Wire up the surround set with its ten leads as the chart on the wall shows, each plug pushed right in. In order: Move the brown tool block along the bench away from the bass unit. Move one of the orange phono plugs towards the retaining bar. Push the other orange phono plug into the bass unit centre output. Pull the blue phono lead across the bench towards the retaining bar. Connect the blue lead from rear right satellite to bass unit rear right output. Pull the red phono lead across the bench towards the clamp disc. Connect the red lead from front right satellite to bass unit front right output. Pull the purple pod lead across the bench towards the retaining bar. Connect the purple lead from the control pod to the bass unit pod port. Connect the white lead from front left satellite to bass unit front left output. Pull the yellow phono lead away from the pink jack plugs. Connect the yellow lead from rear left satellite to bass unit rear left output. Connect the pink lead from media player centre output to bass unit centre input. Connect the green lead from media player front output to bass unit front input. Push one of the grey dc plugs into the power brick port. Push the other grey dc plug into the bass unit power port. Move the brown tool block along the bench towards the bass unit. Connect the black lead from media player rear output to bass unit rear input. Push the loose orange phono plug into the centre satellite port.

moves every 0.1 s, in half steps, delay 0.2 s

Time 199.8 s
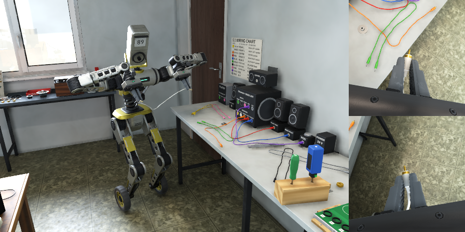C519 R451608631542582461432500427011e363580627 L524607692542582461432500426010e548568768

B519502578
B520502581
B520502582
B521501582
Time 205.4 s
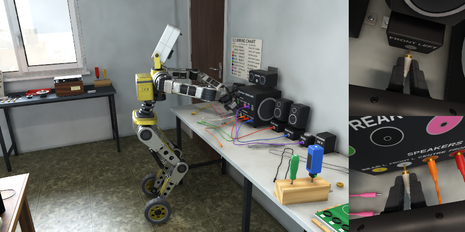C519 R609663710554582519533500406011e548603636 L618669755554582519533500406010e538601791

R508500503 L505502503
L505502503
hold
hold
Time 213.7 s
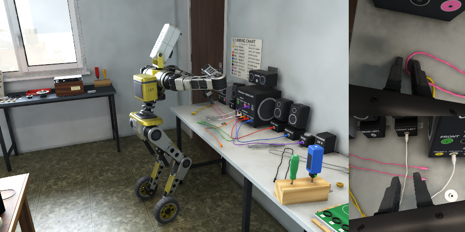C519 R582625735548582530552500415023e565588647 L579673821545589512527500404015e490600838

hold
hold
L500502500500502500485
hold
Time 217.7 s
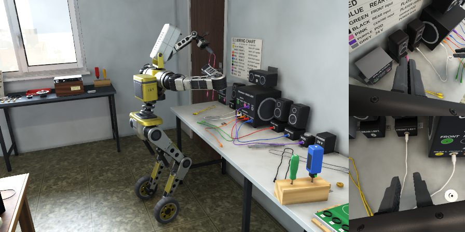C519 R582625735548582530552500415023e565588647 L577564820563564457443500418001e482567838

hold
hold
hold
hold
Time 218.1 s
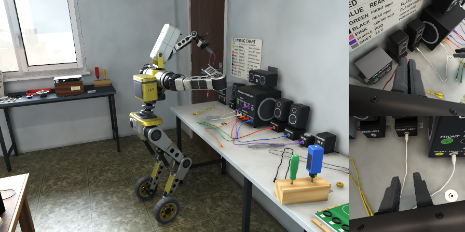C519 R582625735548582530552500415023e565588647 L577564820563564457443500418001e482567838

hold
hold
hold
hold
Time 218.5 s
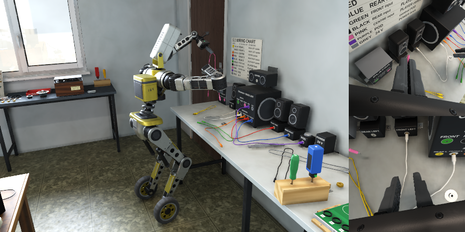C519 R582625735548582530552500415023e565588647 L577564820563564457443500418001e482567838

hold
hold
hold
hold
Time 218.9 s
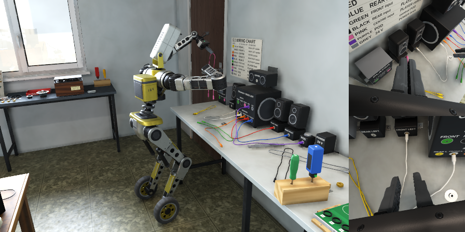C519 R582625735548582530552500415023e565588647 L577564820563564457443500418001e482567838

hold
hold
hold
hold
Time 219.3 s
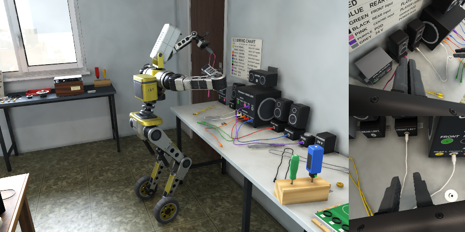C519 R582625735548582530552500415023e565588647 L577564820563564457443500418001e482567838

hold
hold
hold
hold
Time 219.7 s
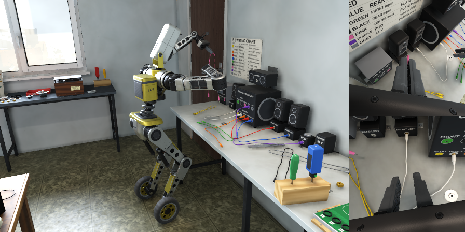C519 R582625735548582530552500415023e565588647 L577564820563564457443500418001e482567838

hold
hold
hold
hold
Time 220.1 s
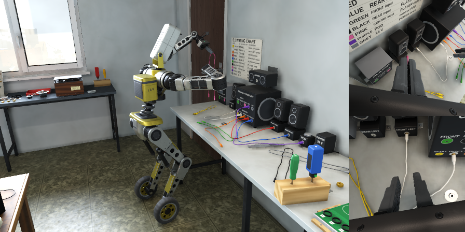C519 R582625735548582530552500415023e565588647 L577564820563564457443500418001e482567838

hold
hold
hold
hold
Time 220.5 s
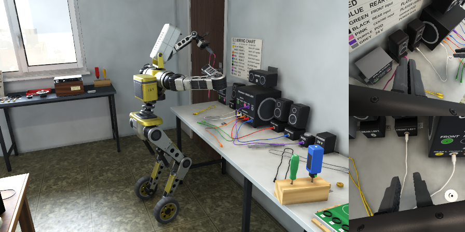C519 R582625735548582530552500415023e565588647 L577564820563564457443500418001e482567838

hold
hold
hold
hold
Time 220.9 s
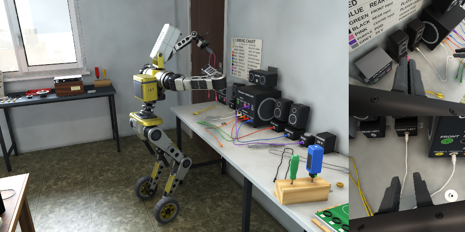C519 R582625735548582530552500415023e565588647 L577564820563564457443500418001e482567838

hold
hold
hold
hold
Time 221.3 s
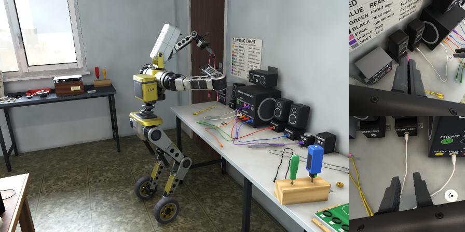C519 R582625735548582530552500415023e565588647 L577564820563564457443500418001e482567838

hold
hold
hold
hold
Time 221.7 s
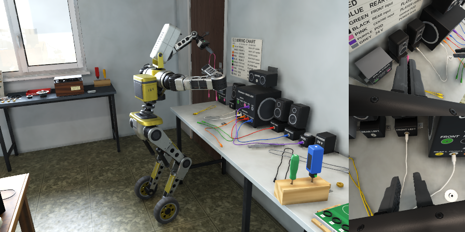C519 R582625735548582530552500415023e565588647 L577564820563564457443500418001e482567838

hold
hold
hold
hold
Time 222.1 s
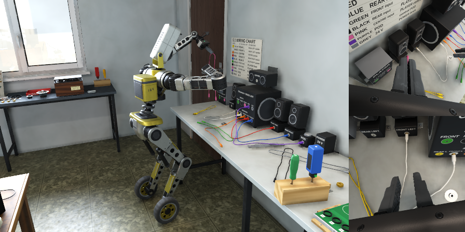C519 R582625735548582530552500415023e565588647 L577564820563564457443500418001e482567838

hold
hold
hold
hold
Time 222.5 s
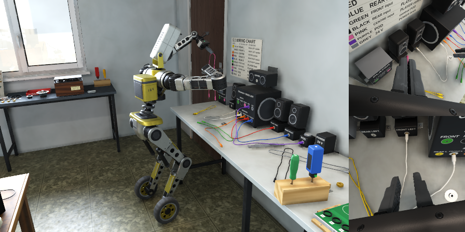C519 R582625735548582530552500415023e565588647 L577564820563564457443500418001e482567838

hold
hold
hold
hold
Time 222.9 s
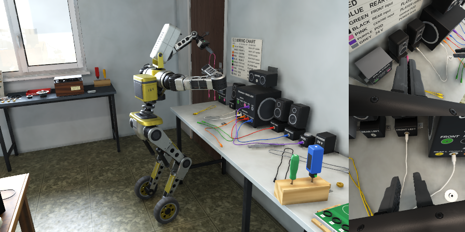C519 R582625735548582530552500415023e565588647 L577564820563564457443500418001e482567838

hold
hold
hold
hold
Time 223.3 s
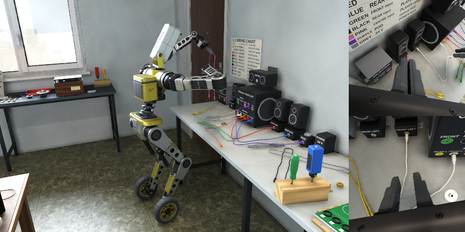C519 R582625735548582530552500415023e565588647 L577564820563564457443500418001e482567838

hold
hold
hold
hold
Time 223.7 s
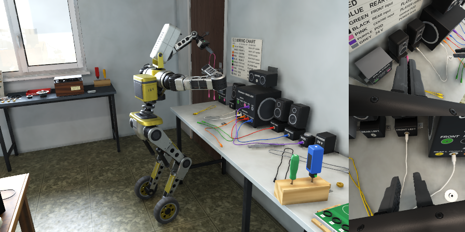C519 R582625735548582530552500415023e565588647 L577564820563564457443500418001e482567838

hold
hold
hold
hold
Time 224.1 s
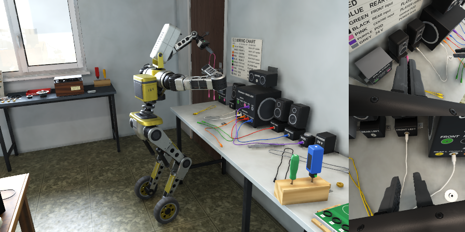C519 R582625735548582530552500415023e565588647 L577564820563564457443500418001e482567838

hold
hold
hold
hold
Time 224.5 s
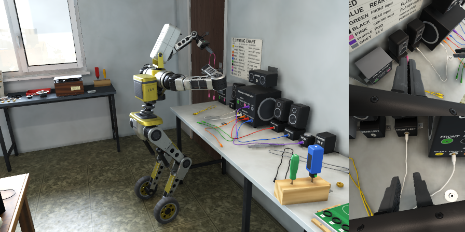C519 R582625735548582530552500415023e565588647 L577564820563564457443500418001e482567838

hold
hold
hold
hold
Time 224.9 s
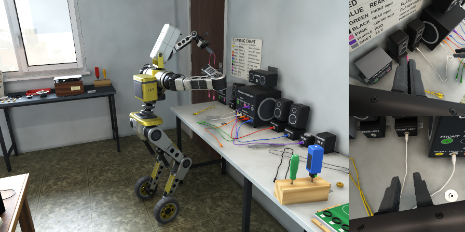C519 R582625735548582530552500415023e565588647 L577564820563564457443500418001e482567838

hold
hold
L502504501
L507528500503502502500
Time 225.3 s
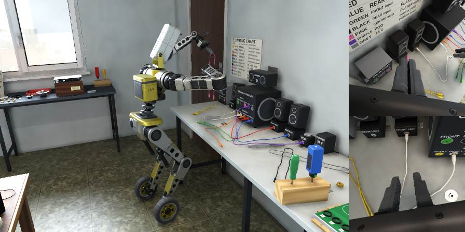C519 R582625735548582530552500415023e565588647 L577564820563564457443500418001e482567838

L512552501504504505500
L501562496504508505500
L481562492504512505500
L462560488504514505500
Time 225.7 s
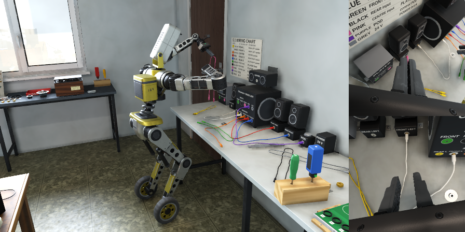C519 R582626735548582530552500415023e565588647 L579572820560567456442500419001e483569838

L448558484504514505500
L436554477504516505500
L425548475504516505500e442522531
L419546473504516505500e437518527
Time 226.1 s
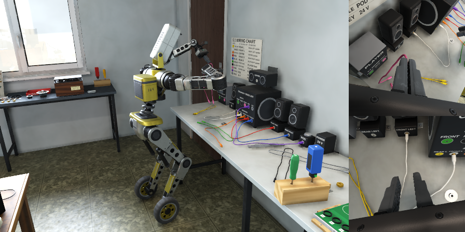C519 R582625735548582530552500415023e565588647 L570585817554570453434501425001e477577845

L415544472504518505500
L413544471504518505500
L416544471504516505500
L417546472504516505500
